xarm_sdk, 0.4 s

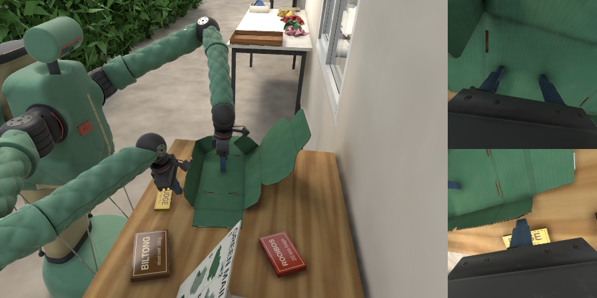R 577 -244 58, 24 26 -94, 10 -97 -24, 0. L 688 3 15, 0 0 -100, 10 -99 0, 73. Base. Camera 869 -1055 753, -14 83 -53, 99 17 0
right.set_servo_cartesian([576.5, -243.9, 57.8, -165.5, -14.8, 1.9])
right.set_gripper_position(0)
left.set_servo_cartesian([687.8, 3.1, 14.9, -180.0, -0.1, 5.9])
left.set_gripper_position(567)
base.move(0.0, 0.0, 0.0)

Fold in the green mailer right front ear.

right.set_servo_cartesian([620.2, -236.9, 59.9, -165.4, -14.8, 1.8])
right.set_gripper_position(4)
left.set_servo_cartesian([687.1, 2.4, 6.8, -179.8, -0.1, 5.9])
left.set_gripper_position(569)
